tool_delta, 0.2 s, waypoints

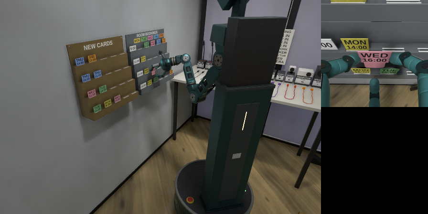R -42 427 1383, -69 57 45, 71 41 57, 54, tips 0 -36 152, 32 18 152, -28 16 152. Base. Camera 1367, 0 46 89, 100 1 0

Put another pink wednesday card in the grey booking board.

R512555508500500500485t500502500i497498499m500500500 B500500500
